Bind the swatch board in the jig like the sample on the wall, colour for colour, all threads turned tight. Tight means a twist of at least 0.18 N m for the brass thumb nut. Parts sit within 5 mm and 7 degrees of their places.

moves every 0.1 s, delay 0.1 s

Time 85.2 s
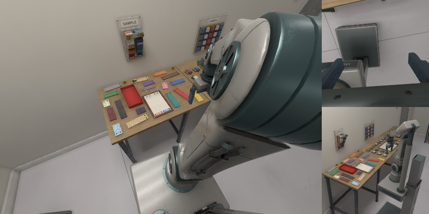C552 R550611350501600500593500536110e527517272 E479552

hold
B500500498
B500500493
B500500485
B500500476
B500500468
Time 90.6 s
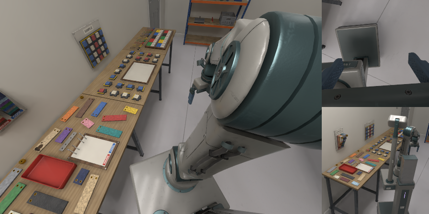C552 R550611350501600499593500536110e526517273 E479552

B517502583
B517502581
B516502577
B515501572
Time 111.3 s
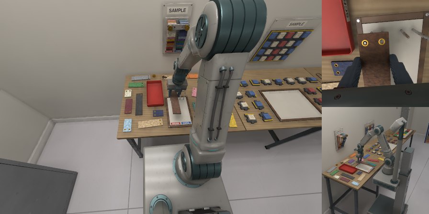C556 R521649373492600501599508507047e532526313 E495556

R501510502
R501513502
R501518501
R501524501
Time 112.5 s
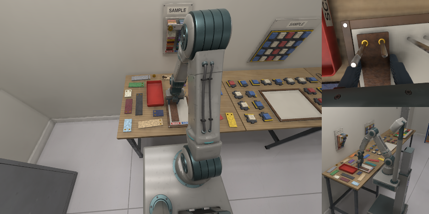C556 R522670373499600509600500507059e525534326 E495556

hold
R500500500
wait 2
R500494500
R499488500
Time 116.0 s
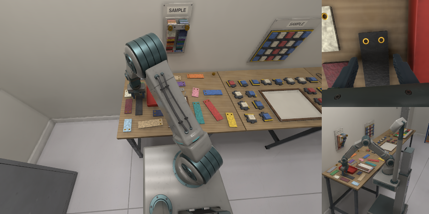C556 R461670386500600509600500509059e490548327 E495556

R500504500
hold
hold
R500500500501500500460
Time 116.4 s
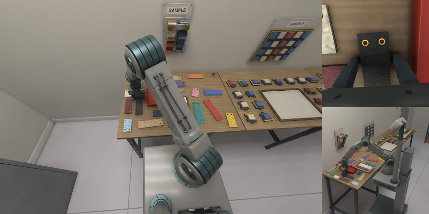C556 R461673386499600509600500509059e490549328 E495556

R500500500501500500460
R500500500500500500460
R501500500500500500490
R501500500500500500490
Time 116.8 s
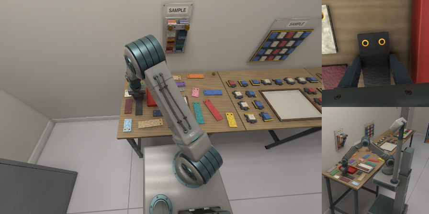C556 R461673387499600510600500509047e490549328 E495556

R500500500500500500490
hold
R500500500
hold
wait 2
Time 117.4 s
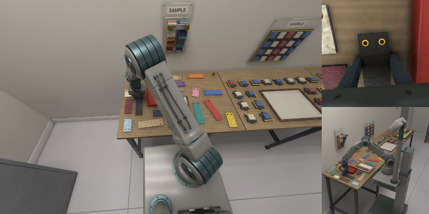C556 R461673387499600510600500509047e490549328 E495556

R500495500
R500489500
R502478499
R505469499
R512463498
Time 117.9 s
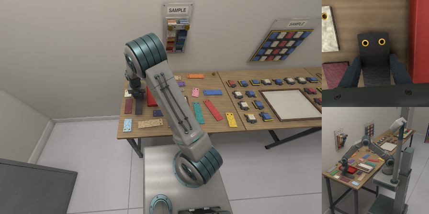C556 R462666386499600510600500509047e492544324 E495556

R519461497499500500500
R529460496
R537462494498501501500
R543469494
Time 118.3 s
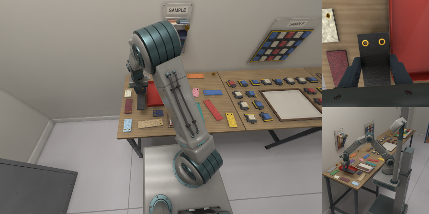C556 R469652385499600509600500509047e499537319 E495556

R544478494498500501500
R544488493498500501500
R545495493
R545498494499500501500
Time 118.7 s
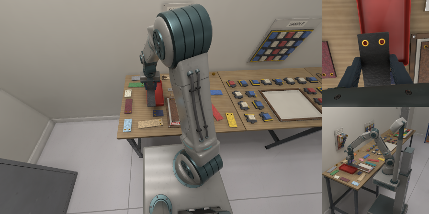C556 R487642383497600507600502508047e512529313 E495556

R545499494498500501500
R545500494498501501500
R545501493499501501500
R545500493499500501500
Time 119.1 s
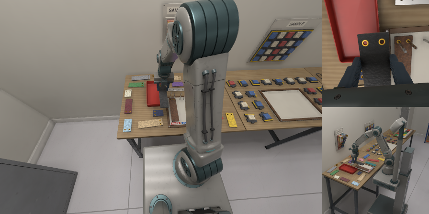C556 R506642380495600505600504507047e521526311 E495556

R545500494499500501500
R545499494498500501500
R543500494498500501500
R538503494
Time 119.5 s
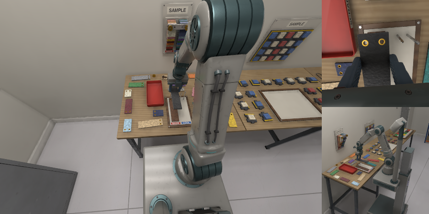C556 R524642377494600503600506507047e529524310 E495556

R531507495499501501500
R521509497
R513509499
R505508499
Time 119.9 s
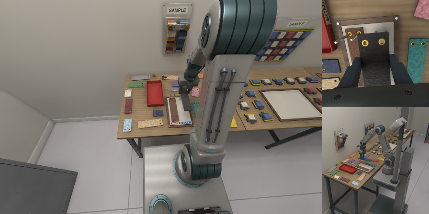C556 R538644375492600502599508506047e534524311 E495556

R501506499
R500505500
R500505500
R500505500
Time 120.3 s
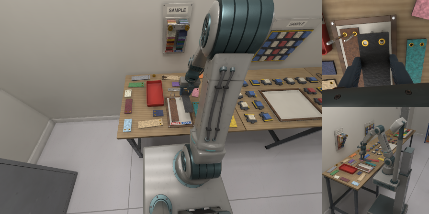C556 R539647375492600502599508506047e534525313 E495556

R500504500
R500502500
R500501500
hold
